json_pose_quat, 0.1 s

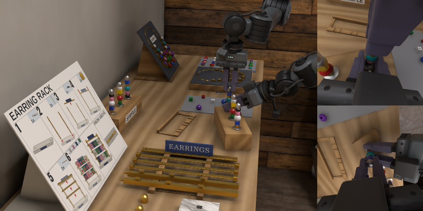R 257 3 141, 0 0 -100, -98 20 0, 15. L 258 3 74, 83 -26 -50, -30 -95 0, 26. Base. Camera 364 1515 655, 8 -93 -36, -100 -9 1
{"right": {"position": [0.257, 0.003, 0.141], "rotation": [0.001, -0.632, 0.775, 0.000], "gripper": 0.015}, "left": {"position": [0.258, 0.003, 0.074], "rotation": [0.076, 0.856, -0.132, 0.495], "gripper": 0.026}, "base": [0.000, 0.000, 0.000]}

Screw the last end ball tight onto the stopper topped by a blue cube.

{"right": {"rotation": [0.001, -0.427, 0.904, -0.001], "gripper": 0.000}, "left": {"rotation": [0.076, 0.856, -0.132, 0.494], "gripper": 0.000}}
